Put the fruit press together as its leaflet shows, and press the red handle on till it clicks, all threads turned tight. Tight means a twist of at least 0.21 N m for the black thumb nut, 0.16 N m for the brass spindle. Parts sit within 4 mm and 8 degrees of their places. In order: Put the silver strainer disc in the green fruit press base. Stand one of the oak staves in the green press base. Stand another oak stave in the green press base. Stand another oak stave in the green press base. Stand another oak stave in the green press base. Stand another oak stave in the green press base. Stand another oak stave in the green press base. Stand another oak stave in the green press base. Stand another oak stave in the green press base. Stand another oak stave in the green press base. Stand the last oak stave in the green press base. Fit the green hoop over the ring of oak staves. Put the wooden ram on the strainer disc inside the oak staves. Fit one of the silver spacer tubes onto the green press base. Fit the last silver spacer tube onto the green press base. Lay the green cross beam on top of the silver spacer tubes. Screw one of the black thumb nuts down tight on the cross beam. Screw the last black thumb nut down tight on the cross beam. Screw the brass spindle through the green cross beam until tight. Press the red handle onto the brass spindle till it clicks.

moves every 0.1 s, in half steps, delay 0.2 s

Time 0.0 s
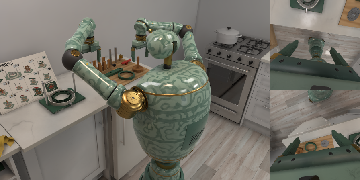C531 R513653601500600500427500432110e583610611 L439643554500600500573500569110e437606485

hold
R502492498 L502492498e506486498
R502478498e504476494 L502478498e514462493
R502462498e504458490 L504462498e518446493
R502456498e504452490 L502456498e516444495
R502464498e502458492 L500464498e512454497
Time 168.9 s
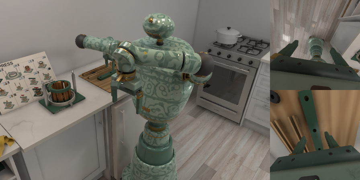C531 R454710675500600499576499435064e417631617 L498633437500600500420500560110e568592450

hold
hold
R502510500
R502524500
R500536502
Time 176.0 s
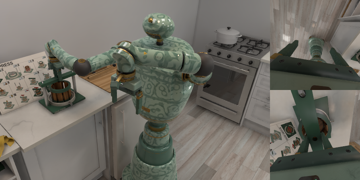C531 R381684579501600501574500433040e434638531 L498633436500600500420500560110e568592450

hold
R502502502500500500520
hold
hold
R500500500
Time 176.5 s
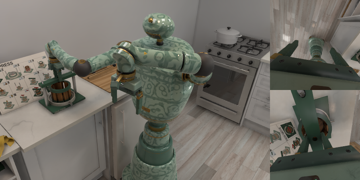C531 R381684579500600501574500433060e434638530 L498633436500600500420500560110e568592450

R500496500
R500478500
R500460504500498500494
R499456526500490500500
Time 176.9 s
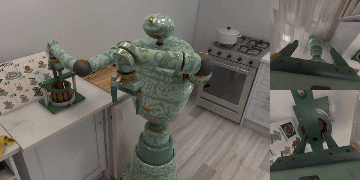C531 R381682579501600501574500433060e434637531 L498633436500600500420500560110e568592450

R498462552500480500500
R495482576500470500500
R496502592500464500500
R498510596500462500500
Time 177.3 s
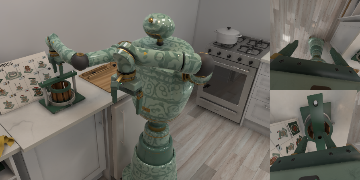C531 R380675589501600501583500444054e429628536 L498633436500600500420500560110e568592450

R500510596500462502500
R502512594500462502500
R506514594502462500500
R510516592502462500500
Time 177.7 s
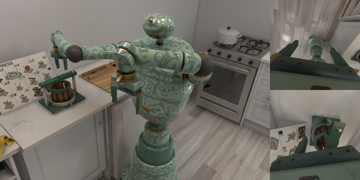C531 R380678613501600500597499475054e420623550 L498633436500600500420500560110e568592450

R514518589502462502500e477478563
R520520589502462502500e481482565
R526522587500462502500
R532524585500462502500
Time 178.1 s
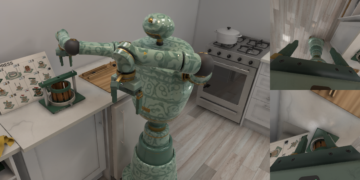C531 R384682632501600500600499504054e415619565 L498633436500600500420500560110e568592450

R536528583502462500500
R543532578502462500500
R551536574502462500500
R559540571502462500500
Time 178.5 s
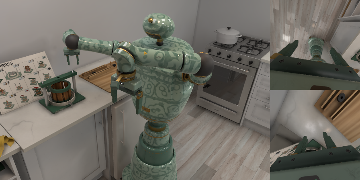C531 R393689650501600500594499533054e413618580 L498633437500600500420500560110e568592450

R565542569500462502500
R571544569500462502500
R573546567502462500500
R571548565502464500500
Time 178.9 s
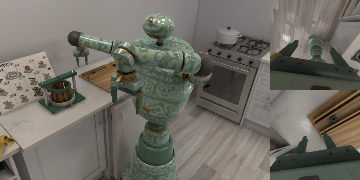C531 R408699665500600500580500559054e413618596 L498633437500600500420500560110e568592450

R565548561502466500500
R544546542502476500500
R523542521500488500500
R508524508
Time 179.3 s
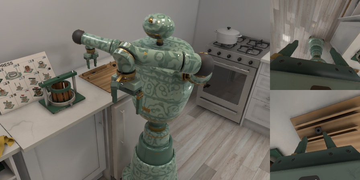C531 R419709676501600500567499575054e415622610 L498633437500600500420500560110e568592450

hold
hold
hold
R500518500
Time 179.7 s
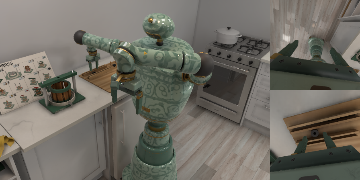C531 R420712677501600500565499576054e416623612 L498633436500600500420500560110e568592450

R502538498
R502544498
R500540500
R500524500
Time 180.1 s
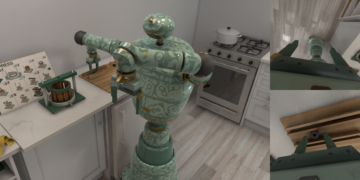C531 R420718677501600500565499576054e417625615 L498633437500600500420500560110e568592450

hold
R502500500
R502500500502500500460
R500500500500500500460
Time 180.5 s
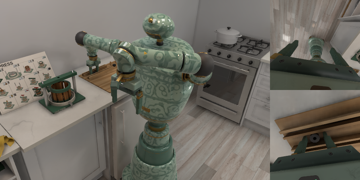C531 R420722677501600500565499576054e417626616 L498633437500600500420500560110e568592450

R500498500500500500460
R502498500500500500490
R500498500500500500490
R500500500500500500490
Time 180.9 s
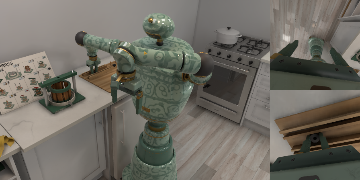C531 R420722676501600501565499576030e417626616 L498633437500600500420500560110e568592450

hold
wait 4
R500478500
R500452500
R498424494500498500500
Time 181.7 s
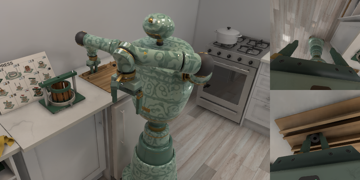C531 R420720677501600501565499576030e417625615 L498633437500600500420500560110e568592450

R495404486500494500500
R485402469498490500500
R476410449498484500500
R467424429500478500500
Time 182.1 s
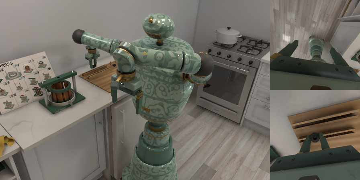C531 R418701673500600501562499578030e415618605 L498633437500600500420500560110e568592450

R460440416500474498500
R458458408498470498500
R454468404498468500500
R454474400498470500500
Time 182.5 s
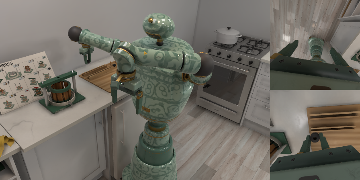C531 R410687655500600502546498589030e415608586 L498633436500600500420500560110e568592450

R454476400498470498500
R454476400498468498500
R454476400498468500500
R454478400498468500500
